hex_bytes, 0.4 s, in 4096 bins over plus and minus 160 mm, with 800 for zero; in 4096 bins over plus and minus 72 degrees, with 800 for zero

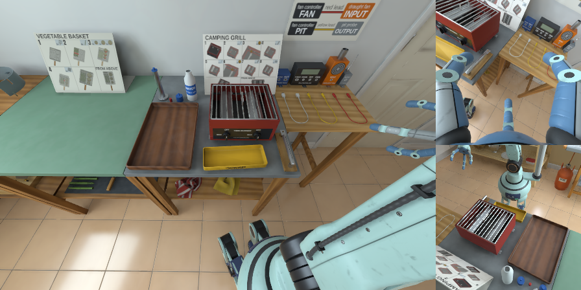R 477 314 290, -29 53 80, 95 23 20, 129, tips 0 -72 147, 63 36 147, -63 36 147. Base. Head -21 54. Camera 581, 0 80 59, 100 0 0

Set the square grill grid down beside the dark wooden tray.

812576B3F8D464B85C4708008597FC7657A87FE89C7A87FE800800800800800
